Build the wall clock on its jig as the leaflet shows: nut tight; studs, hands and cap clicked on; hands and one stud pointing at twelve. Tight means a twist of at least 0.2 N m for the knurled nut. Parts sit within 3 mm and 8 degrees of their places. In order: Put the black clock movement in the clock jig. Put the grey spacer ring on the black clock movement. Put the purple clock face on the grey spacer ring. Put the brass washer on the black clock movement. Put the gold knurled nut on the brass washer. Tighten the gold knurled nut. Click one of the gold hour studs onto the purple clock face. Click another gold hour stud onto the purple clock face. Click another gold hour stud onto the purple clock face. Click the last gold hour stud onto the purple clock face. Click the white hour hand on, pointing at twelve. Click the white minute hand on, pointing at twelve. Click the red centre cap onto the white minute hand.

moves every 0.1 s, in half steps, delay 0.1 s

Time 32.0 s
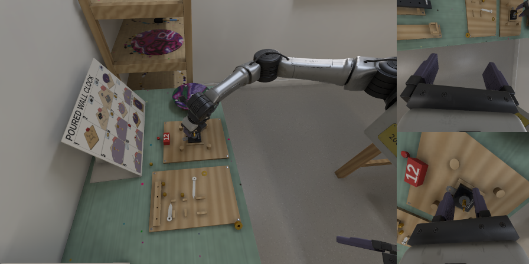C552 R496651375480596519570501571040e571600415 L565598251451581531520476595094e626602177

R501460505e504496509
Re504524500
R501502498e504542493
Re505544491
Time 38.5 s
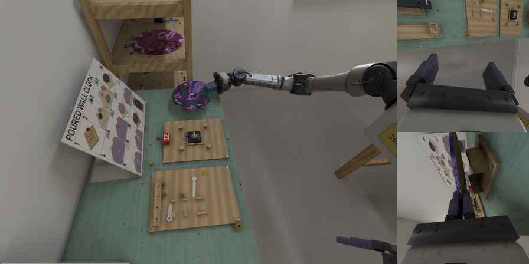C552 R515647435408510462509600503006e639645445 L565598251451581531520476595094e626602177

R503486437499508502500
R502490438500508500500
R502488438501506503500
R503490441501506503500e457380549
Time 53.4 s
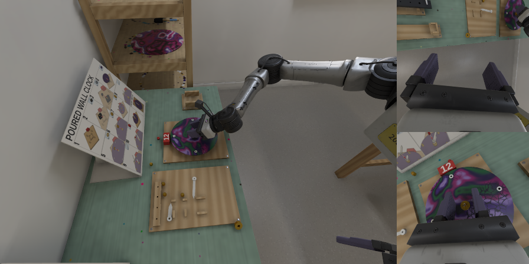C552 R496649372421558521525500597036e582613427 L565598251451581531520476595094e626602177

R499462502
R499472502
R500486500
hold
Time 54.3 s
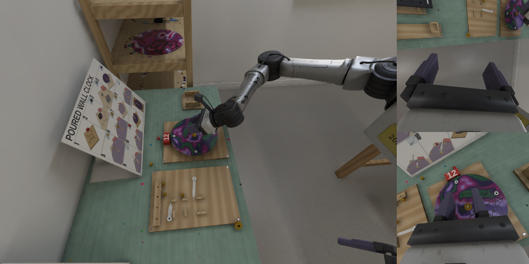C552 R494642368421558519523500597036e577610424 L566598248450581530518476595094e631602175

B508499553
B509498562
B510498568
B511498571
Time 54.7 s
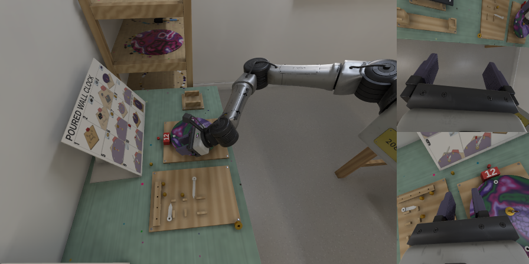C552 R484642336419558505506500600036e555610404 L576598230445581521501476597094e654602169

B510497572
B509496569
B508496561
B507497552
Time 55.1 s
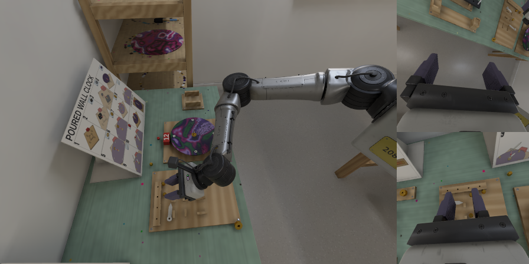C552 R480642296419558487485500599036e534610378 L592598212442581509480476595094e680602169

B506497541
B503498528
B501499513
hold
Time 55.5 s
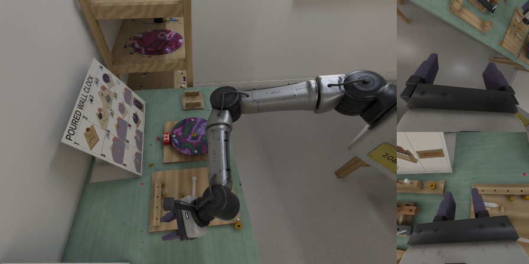C552 R481642275421558479474500596036e527610366 L601598204441581502470476592094e691602171

hold
hold
hold
hold
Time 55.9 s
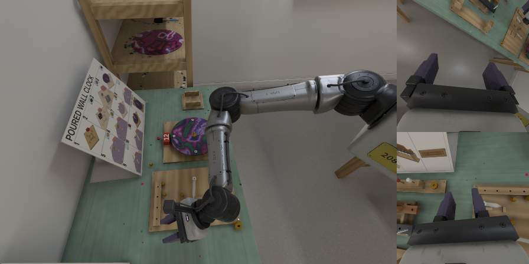C552 R481642275421558479474500596036e527610366 L601598204442581502470476592094e691602171

hold
hold
R506496501500506500500
R517492503501516498508
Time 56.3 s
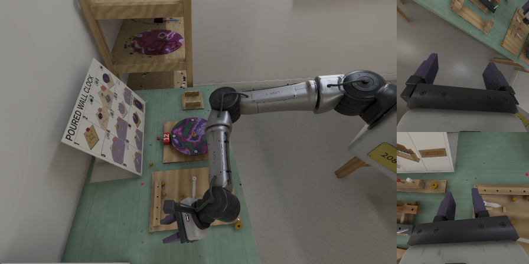C552 R481642276421558479474500597036e527610366 L601598204442581502470476592094e691602171

R529492506499526497500
R540498508499538497500
R552508510500550496500
R559512510501556494500
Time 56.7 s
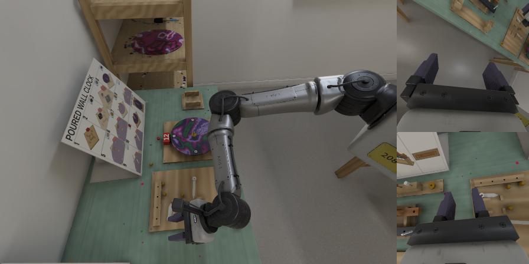C552 R488641277420560498497500600044e527613358 L601598204442581502470476592094e691602171

R557514511500550496500
R548512510500542496500
R543512507499538495500e494478459
R544512505499538495500e480420455
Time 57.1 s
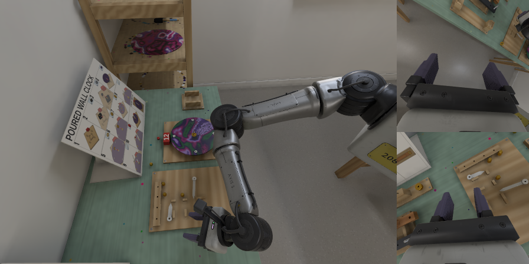C552 R500644280426563525532500595044e528614348 L601598204442581502470476592094e691602171

R543508507499540497500e479396453
R542510511499542497500e489406449
R551514512498548496500e498424445
R564514510496554495500e504444446
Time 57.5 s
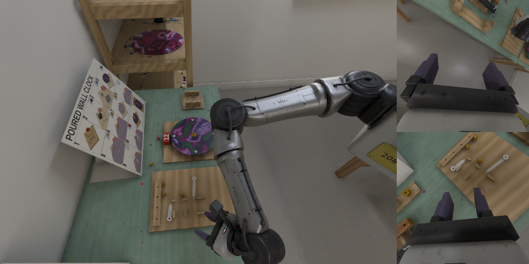C552 R509647281438564545559500581044e525595337 L601598204442581502470476592094e691602171

R569514509494560494500e508458449
R572516508494562494500e509476458
R570516507496558495500e508488467
R566516507496554495500e507486474
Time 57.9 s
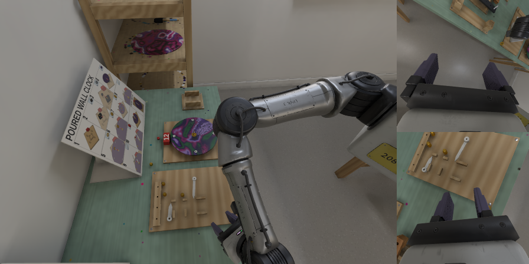C552 R524650284464568564588501548044e527589328 L601597204442581502470476592094e691601171

R554514504495544497500e504484481
R538508502497534498500e503482488
R522506502498522499500e502488492 Le500496500
R509502501
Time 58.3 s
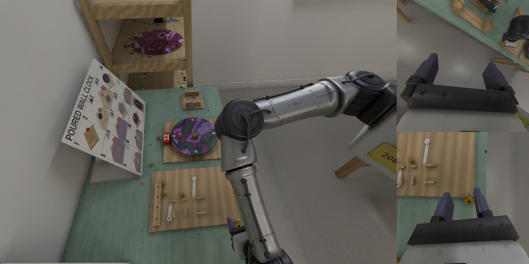C552 R535652284485570570598500520044e528585325 L601598204442581502470476592094e691601171

hold
hold
R500510500501500498500e502502492
R500518500e505498484
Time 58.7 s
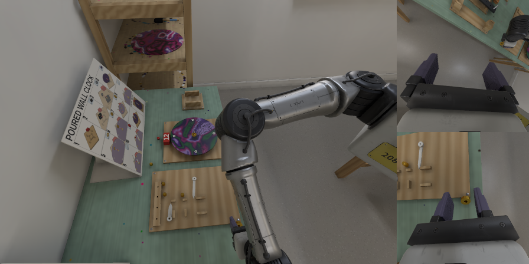C552 R535652285487570570598500518044e528585325 L601598204442581502470476592094e691601171

R502526501504502498500e506500483
R502530501504502498500e506510483
R502532501e505516484
R500528500
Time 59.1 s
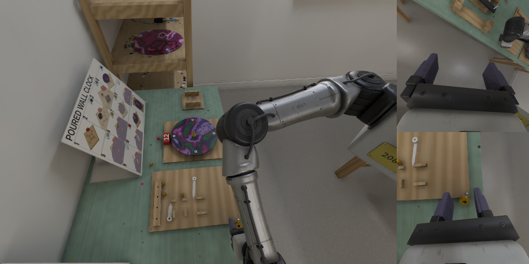C552 R536659285489568572598498517044e529587321 L601598204442581502470476592094e691602171

R500520500500500500500
R500512500
hold
hold
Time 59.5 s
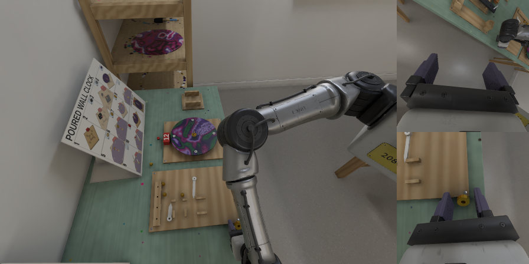C552 R536662285489568572598498517044e529589321 L601598204442581502470476592094e691602171

R500500500500500500460
R500500500500500500460
R500500500500500500460
hold
R500500500500500500465
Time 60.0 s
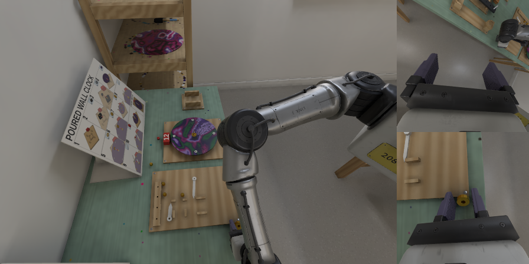C552 R536662285489568572598498517026e529589321 L601598204442581502470476592094e691602171

hold
hold
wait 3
R497488505
R492474516496500500500
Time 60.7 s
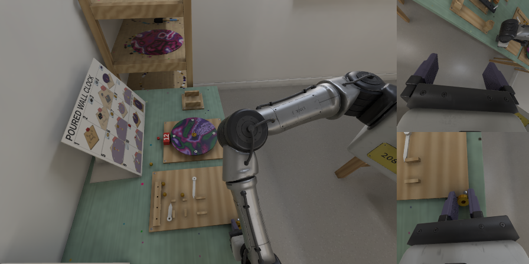C552 R535662285489568572598498517023e529588321 L601598204442581502470476592094e691602171

R485468537489502498500
R477468558485502498500
R468472581480502498500
R462478598476504497500
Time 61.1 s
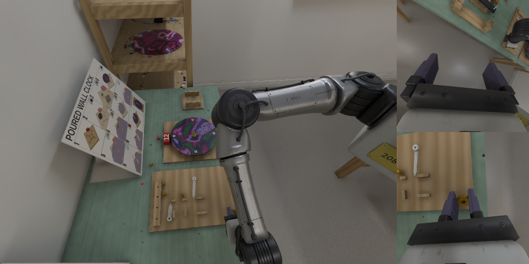C552 R530655297490576564599499516023e525582340 L601598204442581502470476592094e691602171

R458482608473504495500e495474656
R458484608473504495500
R457484607472504497500
R457484607472504497500
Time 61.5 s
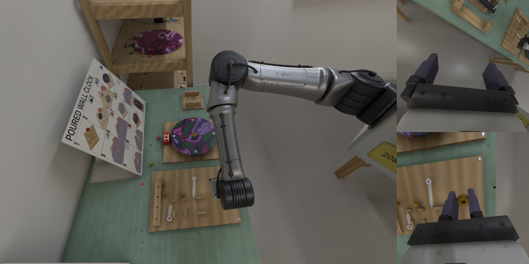C552 R521651321495589546599499514023e526579375 L601598204441581502470476592094e691601171

R457484610472504497500
R456484609473504498500
R457482607473504498500
R458482605472504500500
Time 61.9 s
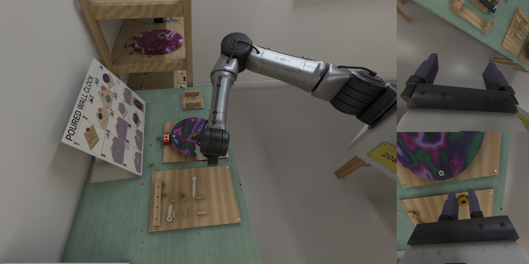C552 R511647344498597526599499511023e540583407 L601598204441581502470476592094e691601171

R458484605472504500500
R460486602473502498500
R465492586478502498500
R470500569481502500500e546524537
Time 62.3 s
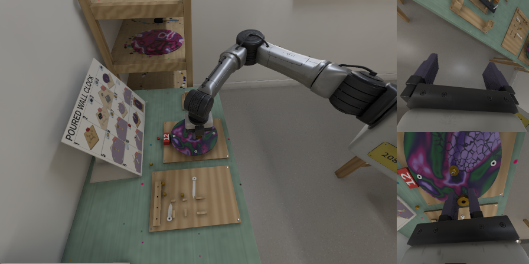C552 R502644366500600506600500509023e555588424 L601598204442581502470476592094e691601171

R480508544488502500500e529518522
R490510524496502500500e514514508
R496506507497500501500e503506502
R499502502e500502500
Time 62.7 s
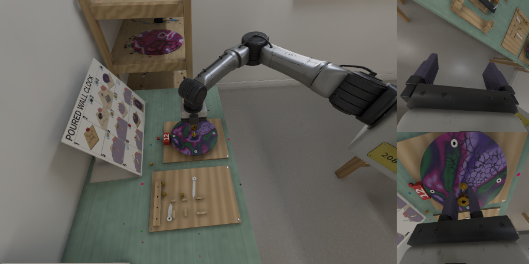C552 R499646373500600500600500508023e559592428 L601598204442581502470476592094e691601171

Re498498499
hold
hold
R500502500
R502506501
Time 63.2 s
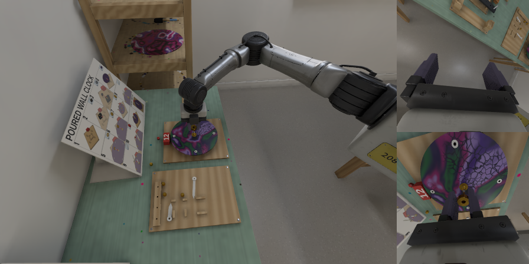C552 R499646373500600500600500508023e559591428 L601598204442581502470476592094e691601171

R503514502
R502520501
R500526500
R500526500
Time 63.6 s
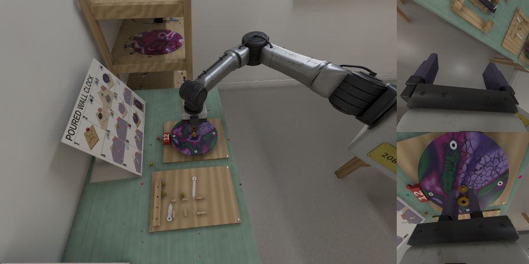C552 R500650373500600500600500508023e559591428 L601598204442581502470476592094e691601171

R500522500
R499516502
R500512500
R500508500
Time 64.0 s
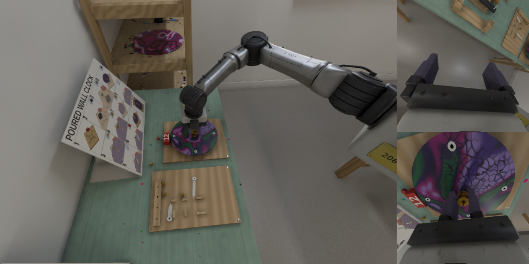C552 R499654373500600500600500508023e559591427 L601598204442581502470476592094e691601171

R500504500
hold
R500502500
R500502500502500501500
hold
